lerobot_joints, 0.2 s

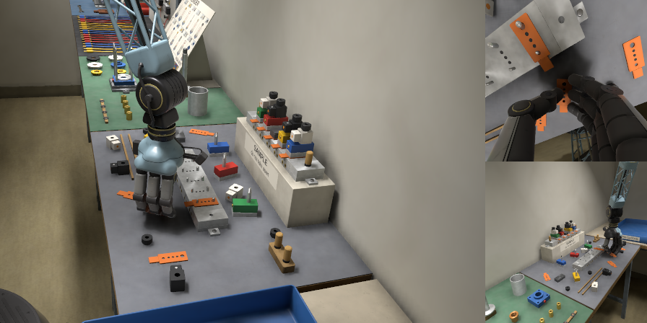R joints 33 40 -14 118 24 24 79, 462 -397 41, 0 0 -100, -82 -57 0, 7, tips 0 -17 176, 30 12 179, 0 13 178, -30 14 178. Torso joints 529. Camera -73 -1199 681, 62 63 -47, 74 -66 9
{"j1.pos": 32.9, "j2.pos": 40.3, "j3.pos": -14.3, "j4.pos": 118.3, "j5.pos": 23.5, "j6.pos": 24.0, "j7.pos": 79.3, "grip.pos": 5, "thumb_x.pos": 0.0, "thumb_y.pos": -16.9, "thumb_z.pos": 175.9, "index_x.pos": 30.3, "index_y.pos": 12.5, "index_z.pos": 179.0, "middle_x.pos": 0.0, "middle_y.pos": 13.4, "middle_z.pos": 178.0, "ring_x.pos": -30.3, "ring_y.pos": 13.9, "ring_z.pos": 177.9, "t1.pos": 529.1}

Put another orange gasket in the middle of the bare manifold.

{"j1.pos": 29.8, "j2.pos": 37.7, "j3.pos": -15.5, "j4.pos": 117.0, "j5.pos": 20.9, "j6.pos": 27.9, "j7.pos": 79.0, "grip.pos": 0, "thumb_x.pos": 0.0, "thumb_y.pos": -9.0, "thumb_z.pos": 172.5, "index_x.pos": 30.3, "index_y.pos": 6.2, "index_z.pos": 176.8, "middle_x.pos": 0.0, "middle_y.pos": 10.3, "middle_z.pos": 176.7, "ring_x.pos": -30.3, "ring_y.pos": 10.6, "ring_z.pos": 176.5, "t1.pos": 529.1}
